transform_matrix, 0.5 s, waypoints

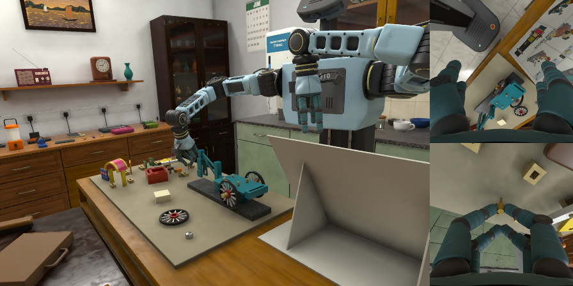R 333 -483 48, -33 -18 -93, 48 -88 0, 6, tips 18 -12 131, 19 11 131, -19 6 130, -19 -6 130. L 286 86 262, -5 5 -100, 78 63 0, 112, tips 19 66 131, 19 -66 131, -19 -66 131, -19 66 131. Base. Camera 969 525 404, -60 -77 -23, -78 62 -6
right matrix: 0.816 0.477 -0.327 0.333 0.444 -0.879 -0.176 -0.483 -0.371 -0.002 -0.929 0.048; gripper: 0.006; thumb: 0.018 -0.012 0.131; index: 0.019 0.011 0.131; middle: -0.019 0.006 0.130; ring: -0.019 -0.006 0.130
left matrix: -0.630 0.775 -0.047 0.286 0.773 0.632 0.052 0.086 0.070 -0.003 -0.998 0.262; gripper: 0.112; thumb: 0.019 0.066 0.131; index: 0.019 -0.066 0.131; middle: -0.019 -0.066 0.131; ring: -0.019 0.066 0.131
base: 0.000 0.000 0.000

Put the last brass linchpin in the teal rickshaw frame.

right matrix: 0.820 0.470 -0.326 0.342 0.436 -0.883 -0.175 -0.474 -0.370 0.002 -0.929 0.072; gripper: 0.000; thumb: 0.018 -0.002 0.127; index: 0.019 -0.005 0.124; middle: -0.019 -0.007 0.123; ring: -0.019 0.007 0.123
left matrix: -0.630 0.775 -0.047 0.286 0.773 0.632 0.052 0.085 0.070 -0.003 -0.998 0.262
